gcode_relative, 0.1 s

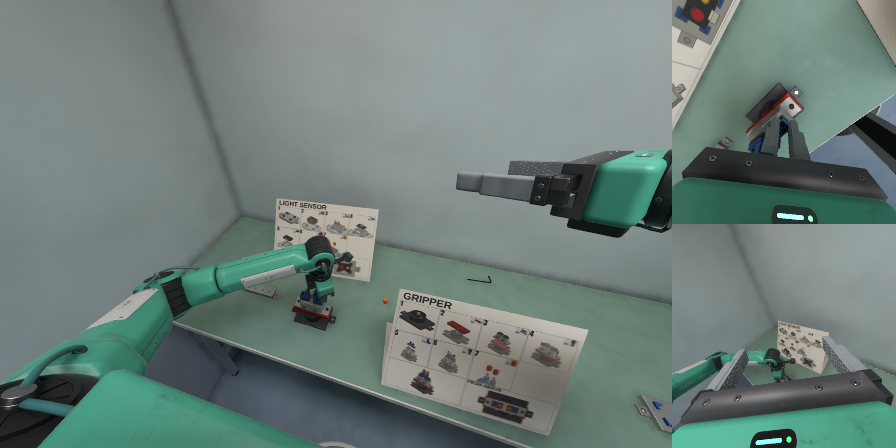R 437 -104 1506, 64 70 -32, 71 -69 -11, 110. L 522 174 991, 1 1 -100, -83 -56 -1, 14. Base. Head 15 40. Camera 138 22 1637, 74 20 -64, 26 -96 0

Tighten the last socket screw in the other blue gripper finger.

T2 G91 G1 X0.4 Y-0.2 Z-0.3
